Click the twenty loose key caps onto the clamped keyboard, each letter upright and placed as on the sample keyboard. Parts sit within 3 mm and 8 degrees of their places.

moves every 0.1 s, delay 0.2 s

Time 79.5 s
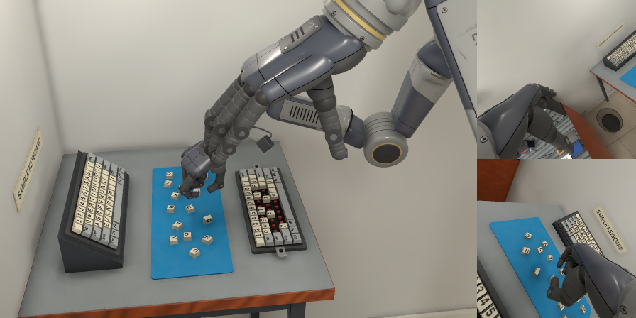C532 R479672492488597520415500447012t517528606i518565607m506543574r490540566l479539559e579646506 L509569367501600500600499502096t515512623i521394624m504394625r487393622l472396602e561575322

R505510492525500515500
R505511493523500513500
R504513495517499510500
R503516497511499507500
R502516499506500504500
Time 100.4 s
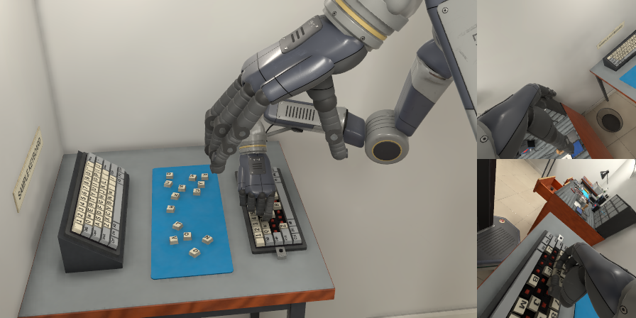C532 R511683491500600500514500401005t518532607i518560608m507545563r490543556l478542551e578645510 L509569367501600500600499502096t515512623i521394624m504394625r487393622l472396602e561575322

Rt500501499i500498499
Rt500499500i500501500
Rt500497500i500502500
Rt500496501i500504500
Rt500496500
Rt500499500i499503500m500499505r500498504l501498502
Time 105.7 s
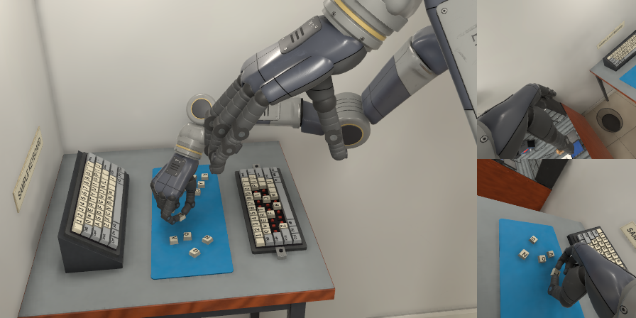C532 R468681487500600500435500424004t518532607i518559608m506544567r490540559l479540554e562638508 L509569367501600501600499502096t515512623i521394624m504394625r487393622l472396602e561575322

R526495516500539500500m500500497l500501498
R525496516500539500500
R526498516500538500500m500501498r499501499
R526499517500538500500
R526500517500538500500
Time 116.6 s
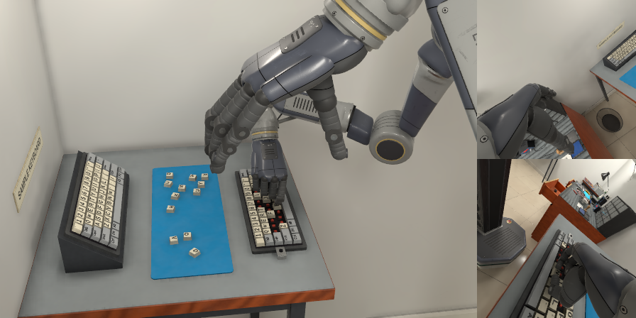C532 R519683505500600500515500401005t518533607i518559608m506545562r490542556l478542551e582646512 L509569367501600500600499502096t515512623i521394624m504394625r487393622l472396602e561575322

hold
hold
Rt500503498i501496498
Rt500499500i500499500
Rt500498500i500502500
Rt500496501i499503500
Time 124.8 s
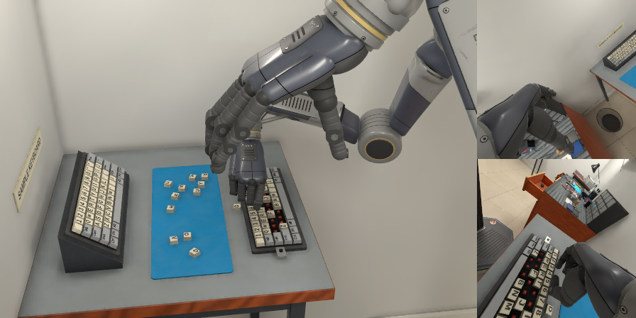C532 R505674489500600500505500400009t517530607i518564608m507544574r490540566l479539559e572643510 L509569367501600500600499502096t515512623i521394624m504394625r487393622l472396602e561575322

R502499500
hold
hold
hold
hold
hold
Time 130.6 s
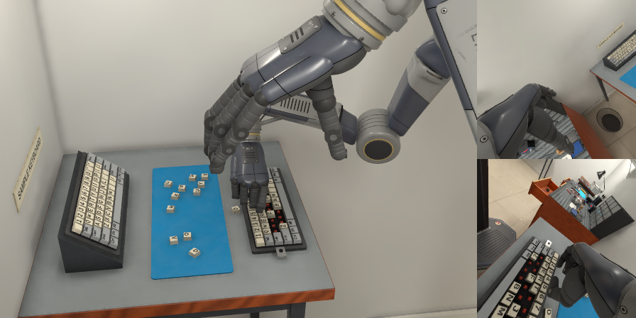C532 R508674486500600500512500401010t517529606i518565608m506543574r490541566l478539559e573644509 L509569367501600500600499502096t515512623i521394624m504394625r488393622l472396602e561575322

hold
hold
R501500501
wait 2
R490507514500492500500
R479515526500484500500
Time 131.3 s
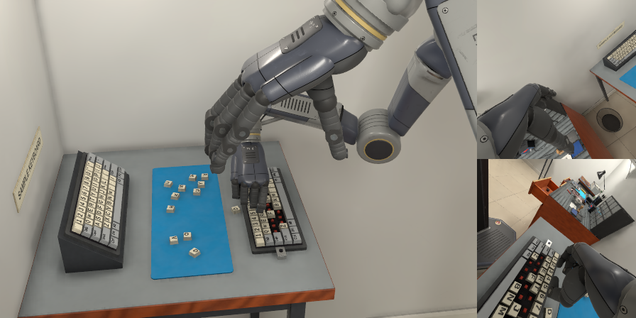C532 R508674487500600500512500401010t517529606i518565608m506543574r490541566l478539559e573644509 L509569367501600500600499502096t515512623i521394624m504394625r487393622l472396602e561575322

R475523530500482500500
R477529528500484500500
R486524519500489500500
R497514508
R502507501
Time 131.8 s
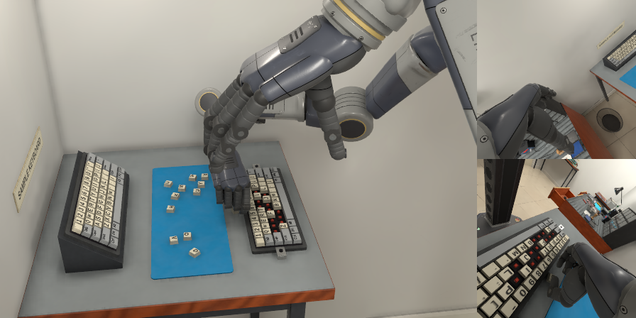C532 R496686500501600500539499408010t517529606i517565608m506543574r490541566l478539559e556632515 L509569367501600500600499502096t515512623i521394624m504394625r487393622l472396602e561575322

hold
hold
hold
Rt500502500i500498500
Rt500505500i501495500
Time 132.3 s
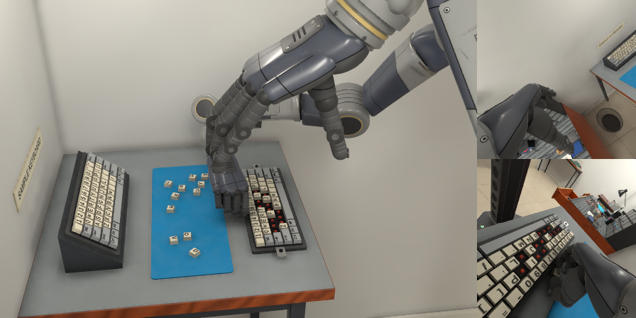C532 R496688500500600500540500408010t517529606i517565608m506543574r490541566l478539559e556632515 L509569367501600500600499502096t515512623i521394624m504394625r487393622l472396602e561575322

hold
Ri501495500
Ri500495500
Rt500499499i500498499
Rt501502498i501496498m500500498r500500498l501500498
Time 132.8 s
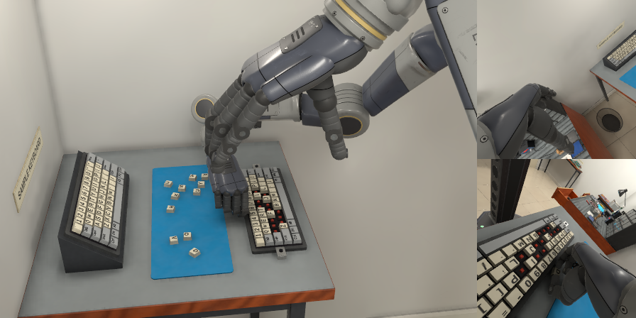C532 R496688500500600500540500408004t517533607i518560608m506543574r490541566l478539559e556632515 L509569367501600500600499502096t515512623i521394624m504394625r487393622l472396602e561575322

Rt501505497i501495496m500500497r500500497
R501499500m500500497l501500497
R502495500t500507497i501493497m500500497r500500497
R502490499m500500497r500500497l501500497
R512484493500505500500m500500497
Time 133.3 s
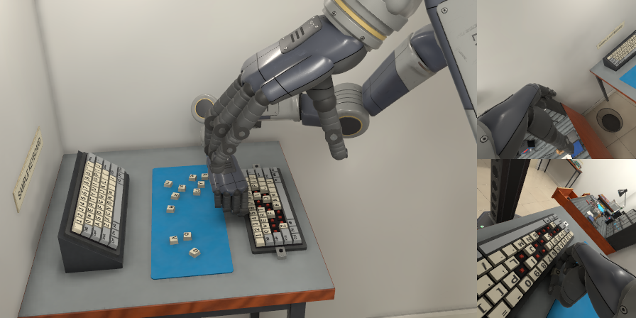C532 R496687500500600500540500408004t518532606i518560608m506543570r490540563l479539557e557632515 L509569367501600500600499502096t515512623i521394624m504394625r487393622l472396602e561575322

R526477484500510500500m500500497r500500497l500500498
R535479479500513500500m500500497l500500498
R540496475500516500500
R539511475500516500500m500500497r500501498l500501498
R524510484500510500500
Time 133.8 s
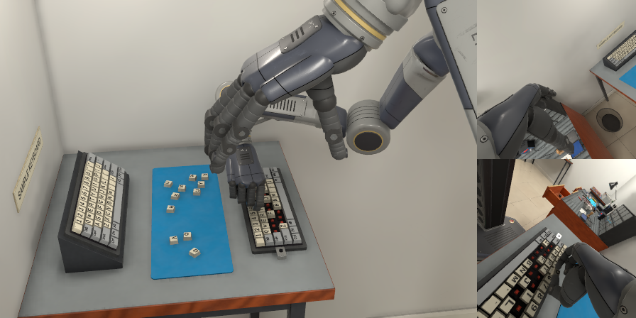C532 R510680492500600500521501402004t518533607i518560608m506543566r490540559l479539553e574644510 L509569367501600500600499502096t515512623i521394624m504394625r488393622l472396602e561575322

hold
Rm500501499r500501499l500501499
R500500501
hold
Rm500501499r499501499l500501499
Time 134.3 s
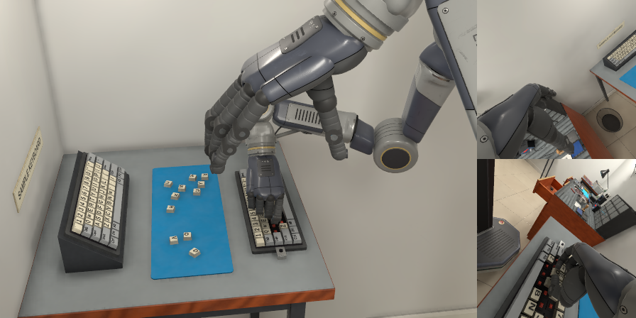C532 R515682488500600501513501401004t518533607i518560608m506544563r490542557l478541551e582647506 L509569367501600500600499502096t515512623i521394624m504394625r487393622l472396602e561575322

hold
hold
R501501500500502500500
R502501501500503500500
R502501501
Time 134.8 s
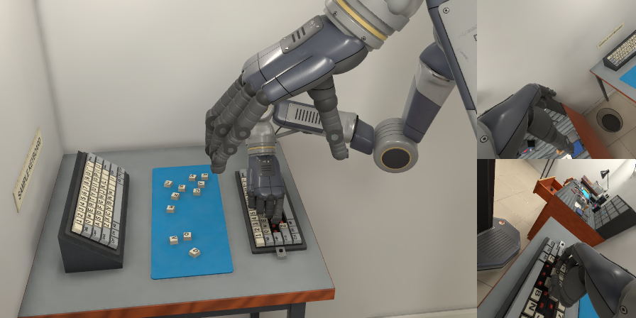C532 R516683488500600501512501401005t518533607i518560608m506545562r490542556l478542551e582648505 L509569367501600500600499502096t515512623i521394624m504394625r487393622l472396602e561575322

R501502501499501500500
hold
hold
hold
Rt500503498i500496498
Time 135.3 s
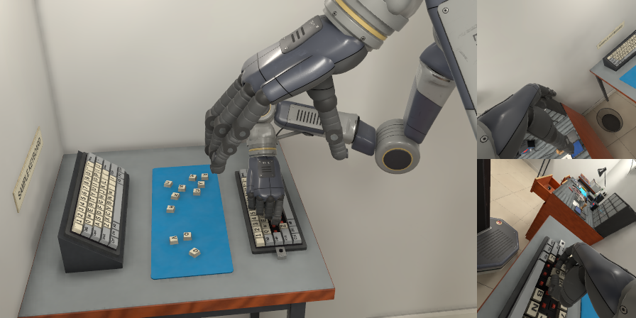C532 R516683488500600500510500400005t518533607i518560608m506545562r490542556l478542551e583648505 L509569367501600500600499502096t515512623i521394624m504394625r488393622l472396602e561575322

Rt500501500i500499500
Rt500498500i500502500
Rt500496501i500503500
Rt500495501i500505500
Rt500498500m500499503r500499502l500499501
Ri500503499m500499506r501497503l501497503
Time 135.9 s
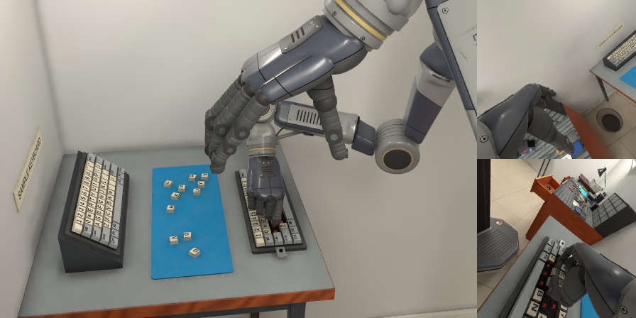C532 R516683488500600500510500400009t518530607i518562608m506545562r490542556l478542551e583648505 L509569367501600500600499502096t515512623i521394624m504394625r487393622l472396602e561575322

Ri499501499r500498506l500499504
R501498501501500500500m500500506r500499504l501499503
R501496502503500500500m500500506r500500503l501500506
R499496507504500500500r500500502
R497499514506500501500r500500502
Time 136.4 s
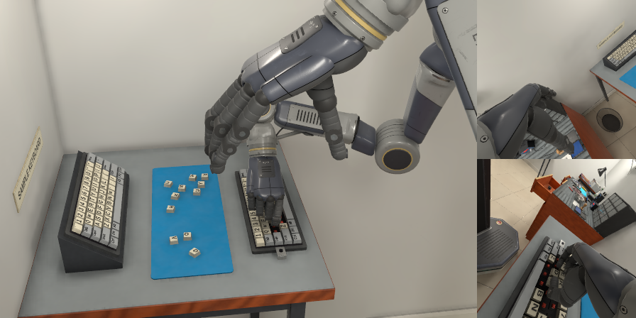C532 R516683488500600501510501400011t518529607i517565608m506544570r490540561l478540555e582648505 L509569367501600500600499502096t515512623i521394624m504394625r488393622l472396602e561575322

R497503515505500501500m500500502r500500502
R498505508r500500502
R500507502r500500502
R501508500
R501509501
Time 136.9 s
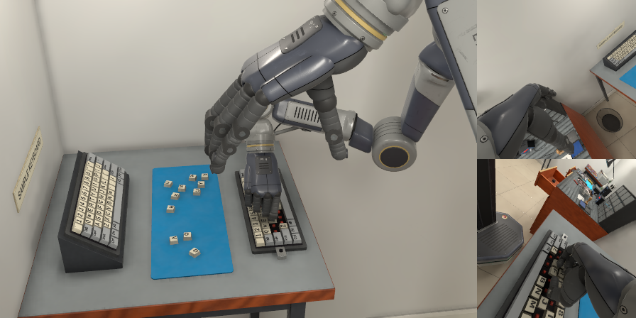C532 R514684493499600508510508401011t518529607i518565607m506544574r490540565l479540559e581647506 L509569367501600500600499502096t515512623i521394624m504394625r487393622l472396602e561575322

Ri500501503
R501502502i499502504
R501494503499500499500i499502505
R499488504496503499500i499502504
R495486507494508500500i500501501
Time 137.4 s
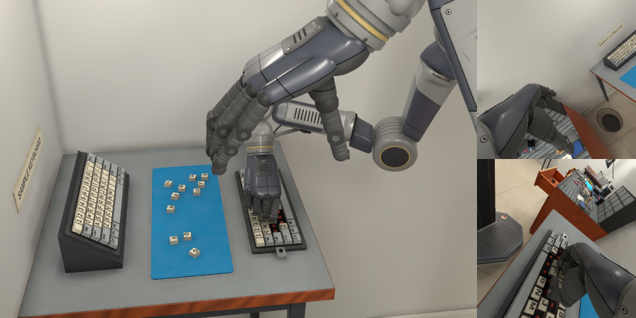C532 R514684493499600507510507401010t518529607i518564607m506544574r490540566l479540559e581647507 L509569367501600501600499502096t515512623i521394624m504394625r487393622l472396602e561575322

R488488512495516501500i500499499
R479492519498527501500i500499498
R472495525500535500500
R470497527500538500500
R469499527500539500500
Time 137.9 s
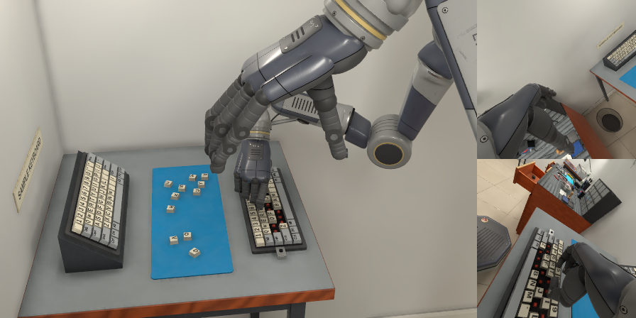C532 R507678499500600500478500402011t518529607i517565608m506544574r490540566l479540559e579646508 L509569367501600500600499502096t515512623i521394624m504394625r488393622l472396602e561575322

R469499526500539500500
R469500526501538501500
R469501527501538501500
R470503527501538501500
R470506526501538501500e493497501
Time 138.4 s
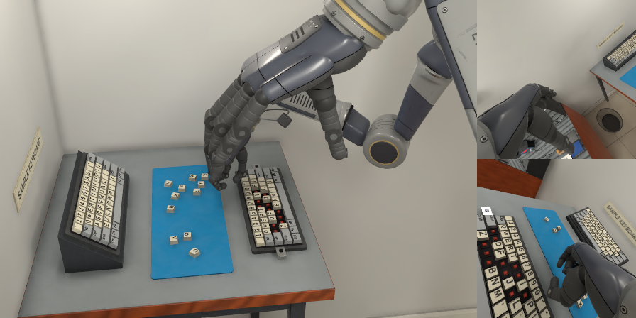C532 R489678514501600500419500442011t518529607i517565608m506544574r490540566l479540559e577646507 L509569367501600500600499502096t515512623i521394624m504394625r487393622l472396602e561575322

R475511521501532501500
R483516514501521501500
R492517507501511500500
R498514502501505500500
R500508500
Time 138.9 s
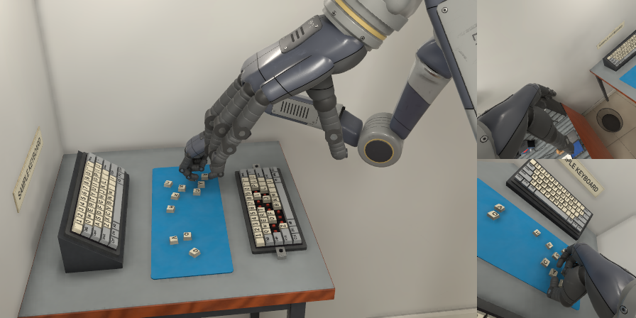C532 R476684525500600500400500493011t518529607i517565608m506544574r490540566l479540559e574645507 L509569367501600500600499502096t515512623i521394624m504394625r487393622l472396602e561575322

hold
R501500500
hold
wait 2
Rt500505500i501495500
hold
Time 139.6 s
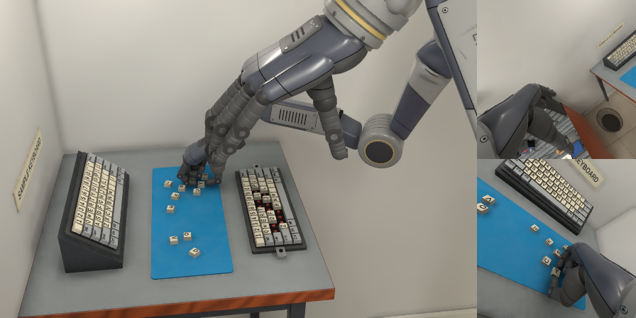C532 R475687525500600501400500496011t518529607i517565608m506544574r490540566l479540559e575645506 L509569367501600500600499502096t515512623i521394624m504394625r488393622l472396602e561575322

Ri501495500
Ri500495500
Rt500497499i500499499
Rt500500498i500497498m500500499
Rt501503497i501496497m500500497r500500497l500500497
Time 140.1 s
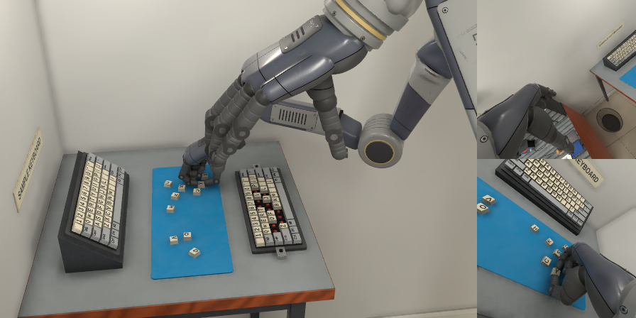C532 R475687525500600501400500496005t518532607i518560608m506544574r490540566l479540559e575645506 L509569367501600500600499502096t515512623i521394624m504394625r487393622l472396602e561575322

Rt501505498i501495498
R501497500m500500497r500500497
R501492500t499506497i501493497m500500497r500500497l501501498
R504485498m500500497l501501498
R509479494499499500500m500500497r500500497l501501498
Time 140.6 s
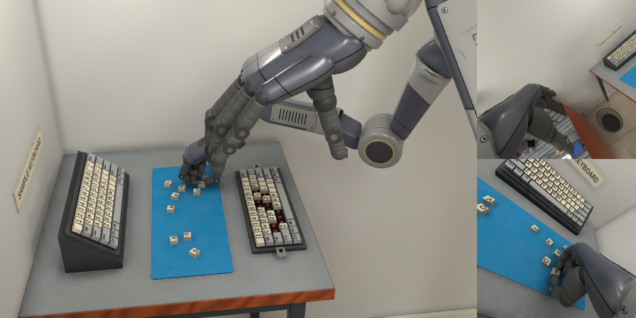C532 R475686525500600501400500496005t518532606i518559608m506544570r490540562l479540556e575645506 L509569367501600500600499502096t515512623i521394624m504394625r488393622l472396602e561575322

R520480487499498500500t500506497m500500497r500501497l500500498
R533487477500498500500
R541494470500497500500m500500497r500501498l500500498
R544497468500497500500
R544500468500497500500m500500497r500501498l500501498
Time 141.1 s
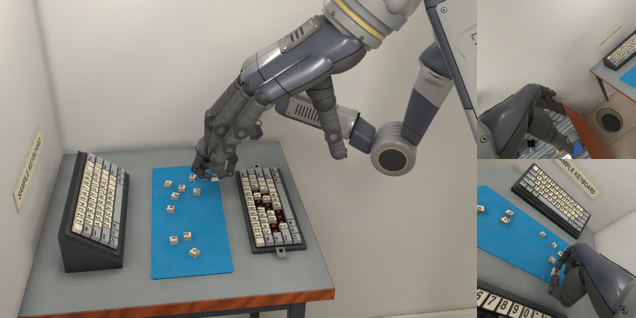C532 R488678516500600500400500492004t518532607i518560608m506544566r490541558l479541553e585649500 L509569367501600500600499502096t515512623i521394624m504394625r488393622l472396602e561575322

R543503469499496500500
R536507474499497499500
R525512483500498499500m500501499r499501499
R513512491
R505507498
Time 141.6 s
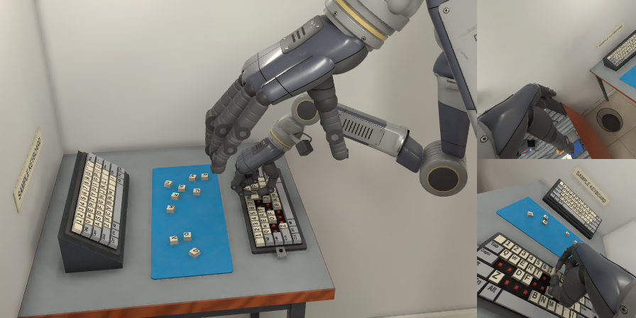C532 R509681501500600500401500487005t518532607i518560608m506544563r490542556l478542551e605651488 L509569367501600500600499502096t515512623i521394624m504394625r488393622l472396602e561575322

hold
R501500501
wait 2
R501500501
R501501501
R500502501
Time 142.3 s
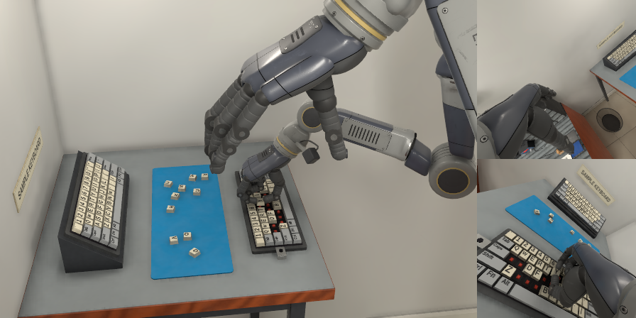C532 R510682501500600500401500487005t518532607i518560608m506545563r490542556l478542551e607651487 L509569367501600501600499502096t515512623i521394624m504394625r487393622l472396602e561575322

R501503501
hold
hold
hold
Rt500503498i501496498
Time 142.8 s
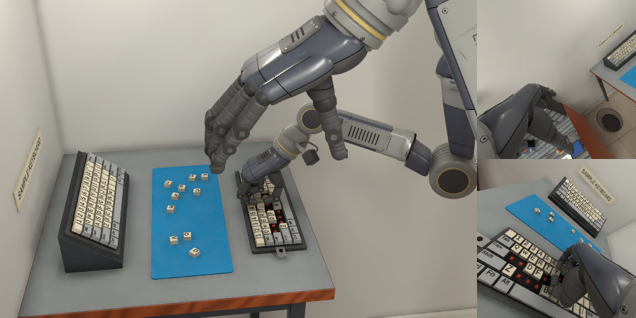C532 R510683501500600500401500487005t518532607i518560608m506545563r490542556l478542551e607651487 L509569367501600500600499502096t515512623i521394624m504394625r487393622l472396602e561575322

Rt499500500i500499500
Rt500498500i500502500
Rt500496501i499503500
Rt500495501i499504500
Rt500498500i499504500m500499503r500499502l500499501
Ri500503500m500499506r500499504l501497503
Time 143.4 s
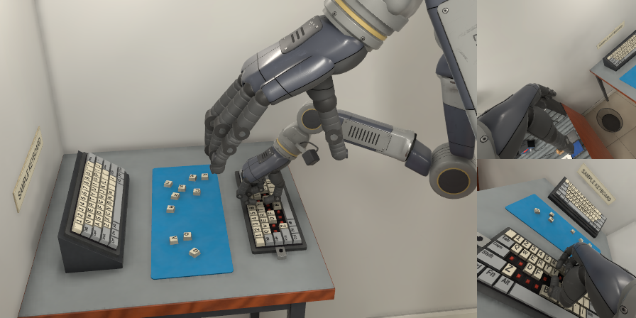C532 R510683501500600500401500487010t518529607i518562608m506545563r490542556l478542551e607651487 L509569367501600500600499502096t515512623i521394624m504394625r487393622l472396602e561575322

Rt500501499m500500507l501498505
R501498501500500499500m500500506r500499506l500499503
R503495501500499498500m500500506l500500502
R507495502500499496500r500499504l500500502
R514499505500500495500r500500502
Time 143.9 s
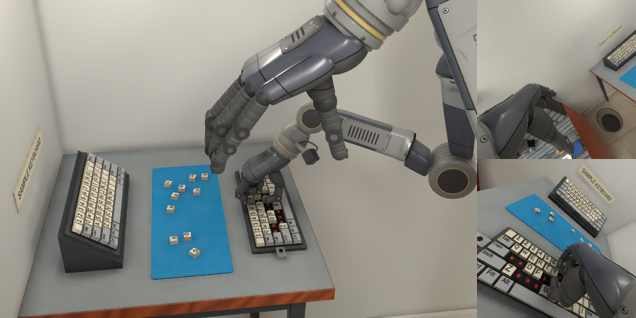C532 R510683501502600500401502486011t518529606i518565608m506544571r490540563l478539556e606651487 L509569367501600500600499502096t515512623i521394624m504394625r487393622l472396602e561575322

R515503506500500495500r500500502l501500502
R509505503r500500502l501500502
R503507501
R501509500l500500502
R502509500l500500501
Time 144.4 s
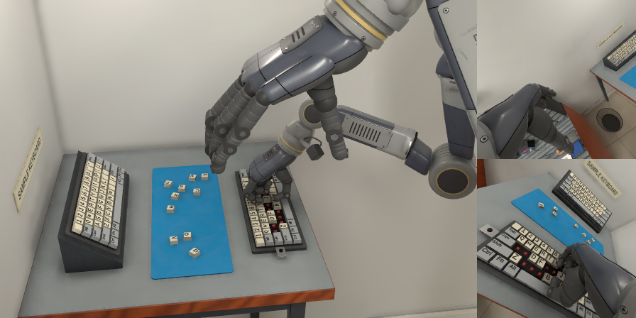C532 R515684503507600501401507486011t518529606i518565607m506544574r490540566l479539559e607651487 L509569367501600501600499502096t515512623i521394624m504394625r487393622l472396602e561575322

Ri499501502
R503502500500500499500i499502503
R503494500500500501500
R500488502500503503500
R496486505500508505500
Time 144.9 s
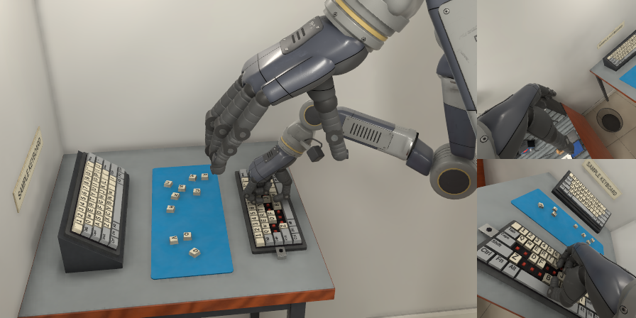C532 R515683503506600500401506486011t518529606i517565608m506544574r490540566l479539560e608651486 L509569367501600501600499502096t515512623i521394624m504394625r487393622l472396602e561575322

R489489511500517505500i500500499
R480493519500528503500
R473495524500535501500
R470497526500539500500
R469498526500540500500
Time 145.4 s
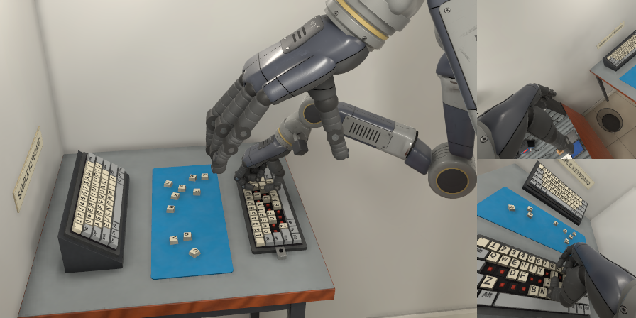C532 R506678510500600500403500526011t518529606i517565608m506544574r490540566l479539560e604652489 L509569367500600501600499502096t515512623i521394624m504394625r487393622l472396602e561575322

R470499526500540501500
R471499526500540501500
R471500526500540500500
R471503526500539500500
R471506525501538501500e445476512
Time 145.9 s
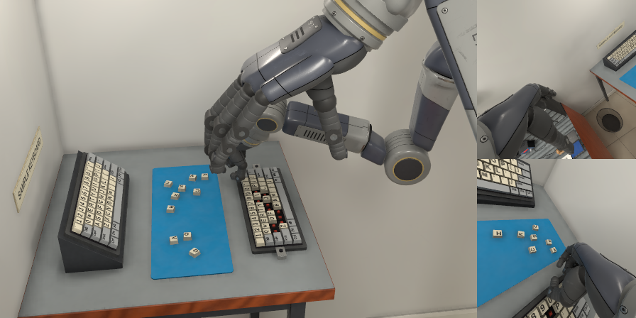C532 R489678524500600500447501585011t518529606i517566608m506544574r490540566l479539560e579648499 L509569367501600500600499502096t515512623i521394624m504394625r488393622l472396602e561575322

R477511521501532501500
R485516515500522500500
R493518508499512500500
R499514503
R502508500
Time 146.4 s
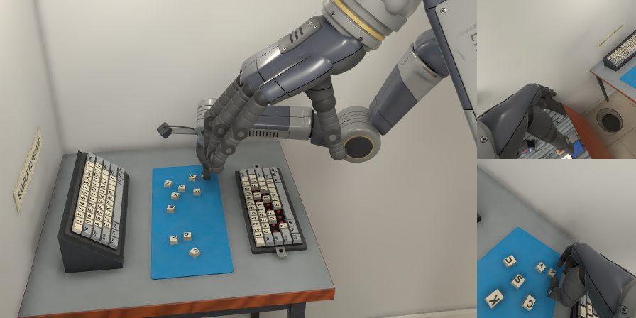C532 R477685533500600500494500600011t518529606i517566608m506544574r490540566l479539560e558638501 L509569367501600500600499502096t515512623i521394624m504394625r487393622l472396602e561575322

hold
R501501500
hold
hold
hold
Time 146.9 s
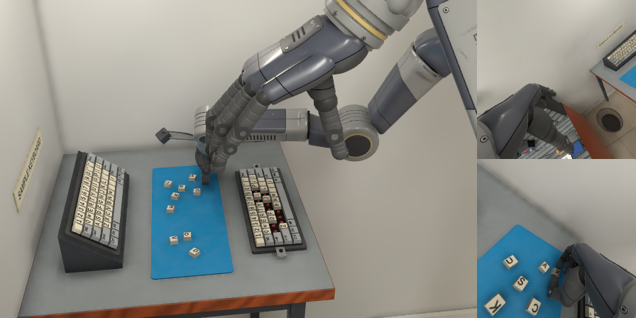C532 R478687533500600500495500600011t518529606i517566608m506544574r490540566l479539560e558638501 L509569367501600500600499502096t515512623i521394624m504394625r488393622l472396602e561575322

hold
Rt500505500i501495500
hold
Ri501495500
Ri500495500
Rt500499500i500499500
Rt500499499i500498499r500500499
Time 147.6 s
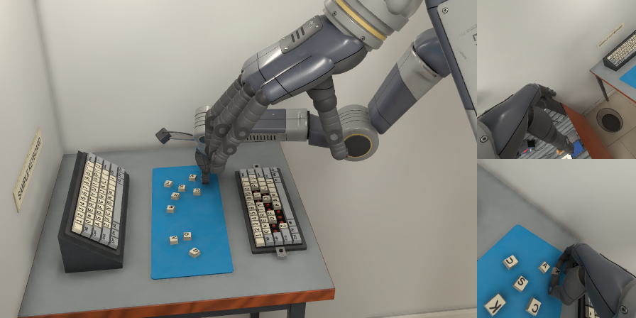C532 R478687533500600500495500600005t518533607i518561608m506544574r490540566l479539560e558638501 L509569367501600500600499502096t515512623i521394624m504394625r488393622l472396602e561575322

Rt501502497i501496497m500500497r500500497l501500498
Rt501504497i501495497
R501497500m500500497r500500497l501500497
R501492500t500506498i501494498m500500497r500500497l501500497
R502488499500498500500m500500497r500500497
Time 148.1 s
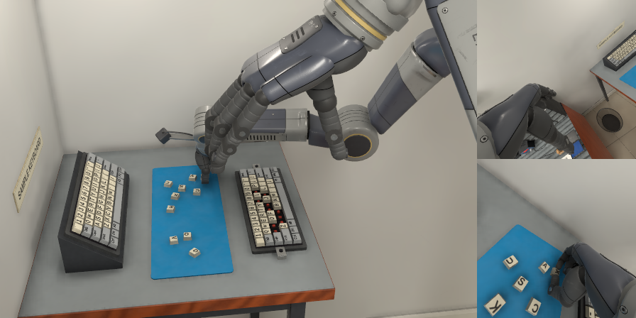C532 R478687533500600500495500600004t518533606i518560607m506544571r490540564l479539558e558638501 L509569367501600500600499502096t515512623i521394624m504394625r488393622l472396602e561575322

R504487497501494500500m500500497r500500497l500500498
R509488493500485500500i501493497m500500497r500500497l500500498
R514489487500473500500
R517491483500466500500m500500497r500501497l500501498
R518493481500464501500
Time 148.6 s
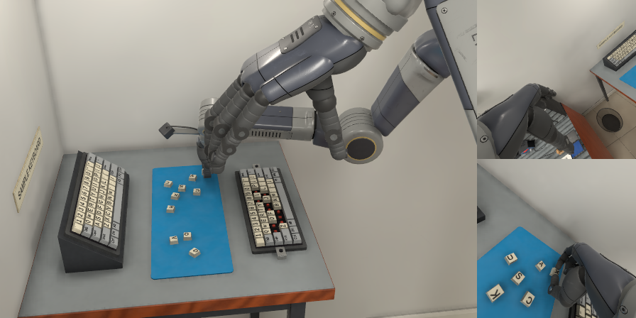C532 R480681531500600500478500598004t518533606i518559608m506544567r490540559l479539554e567643501 L509569367501600500600499502096t515512623i521394624m504394625r487393622l472396602e561575322

R517494481500464501500
R517496482500463500500m500501498r500501499l500501499
R517497482500463499500
R517498482500463500500
R518499482500463500500t499506497r499501499l500501499
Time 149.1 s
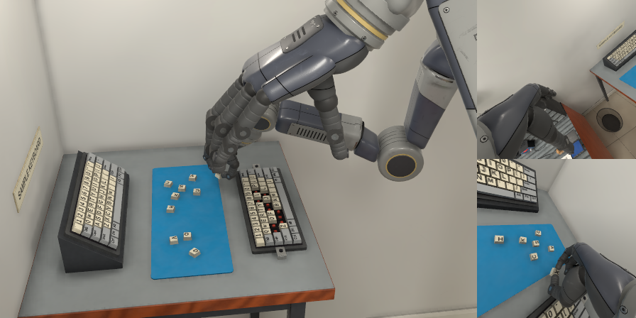C532 R489678520500600500421500561004t518533607i518559608m506545563r490541557l478541552e587650498 L509569367501600500600499502096t515512623i521394624m504394625r488393622l472396602e561575322

R518500482500463500500
R518499482500463500500
R518500482500463500500t500506497r500502499
R517500482500463500500
R517500481500463499500
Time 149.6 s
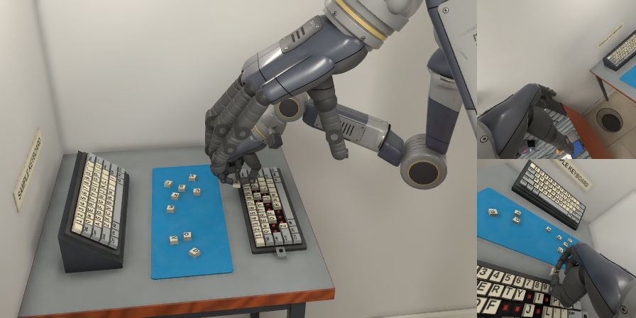C532 R499678510499600500400499496005t517533607i518559608m506545563r490542556l478542551e596651495 L509569367501600500600499502096t515512623i521394624m504394625r488393622l472396602e561575322

R518500482500463499500
R518501482499463500500
R517501482499463500500
R517502481500463499500
R518502482500463499500
